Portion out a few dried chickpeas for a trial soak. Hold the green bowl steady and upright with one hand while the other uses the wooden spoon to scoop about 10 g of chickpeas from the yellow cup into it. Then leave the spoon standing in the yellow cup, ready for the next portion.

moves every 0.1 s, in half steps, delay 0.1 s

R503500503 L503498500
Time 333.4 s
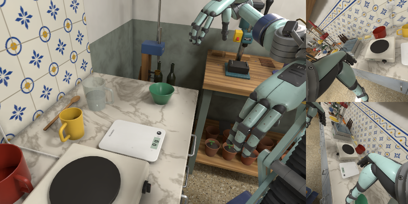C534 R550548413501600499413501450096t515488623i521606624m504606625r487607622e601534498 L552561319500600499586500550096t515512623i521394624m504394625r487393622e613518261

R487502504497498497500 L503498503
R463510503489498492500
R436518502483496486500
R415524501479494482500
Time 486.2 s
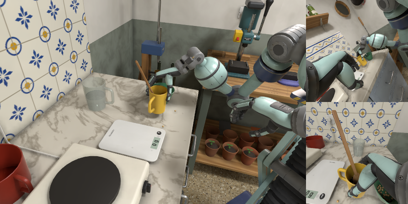C534 R512614429479586453409500541073t514501626i521590626m504589625r488588621e610625452 L568587354477591534552541425037t515479624i522428626m504427626r488427622e624563246

hold
hold
hold
hold
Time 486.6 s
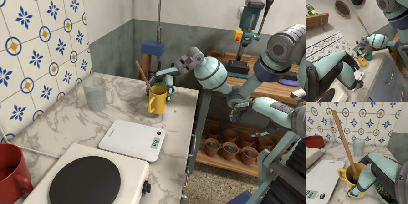C534 R512614429479586453409500541073t514501626i521590626m504589625r488588621e610625452 L568587354477591534552541425037t515479624i522428626m504427626r488427622e624563246

hold
hold
hold
hold
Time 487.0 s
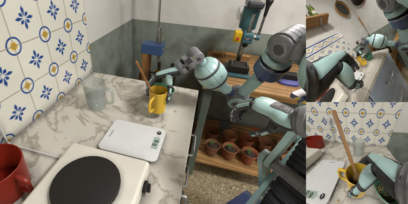C534 R512614429479586453409500541073t514501626i521590626m504589625r488588621e610625452 L568587354477591534552541425037t515479624i522428626m504427626r488427622e624563246

hold
hold
hold
hold
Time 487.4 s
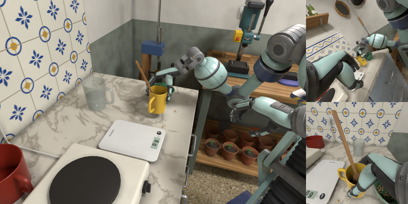C534 R512614429479586453409500541073t514501626i521590626m504589625r488588621e610625452 L568587354477591534552541425037t515479624i522428626m504427626r488427622e624563246

hold
hold
hold
hold
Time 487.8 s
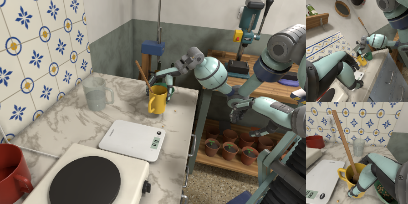C534 R512614429479586453409500541073t514501626i521590626m504589625r488588621e610625452 L568587354477591534552541425037t515479624i522428626m504427626r488427622e624563246

hold
hold
hold
hold
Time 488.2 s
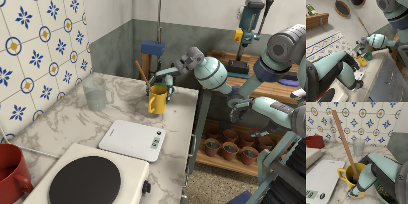C534 R512614429479586453409500541073t514501626i521590626m504589625r488588621e610625452 L568587354477591534552541425037t515479624i522428626m504427626r488427622e624563246

hold
hold
hold
hold
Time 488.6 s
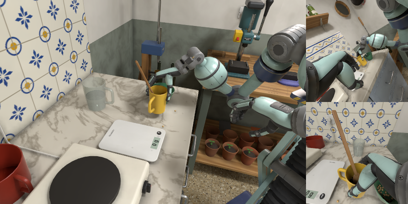C534 R512614429479586453409500541073t514501626i521590626m504589625r488588621e610625452 L568587354477591534552541425037t515479624i522428626m504427626r488427622e624563246

hold
hold
hold
hold
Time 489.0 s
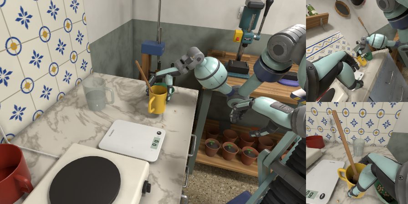C534 R512614429479586453409500541073t514501626i521590626m504589625r488588621e610625452 L568587354477591534552541425037t515479624i522428626m504427626r488427622e624563246

hold
hold
hold
Rt500512501m501492500
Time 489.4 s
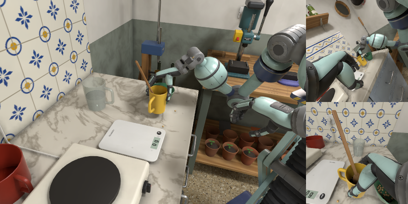C534 R512614429479586453409500541073t514501626i521590626m504589625r488588621e610625452 L568587354477591534552541425037t515479624i522428626m504427626r488427622e624563246

hold
hold
hold
hold
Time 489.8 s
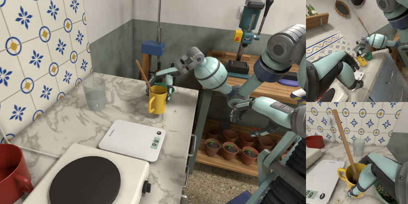C534 R512614429479586453409500541072t514502626i521589626m504589626r488588621e610625452 L568587354477591534552541425037t515479624i522428626m504427626r488427622e624563246

hold
hold
hold
hold
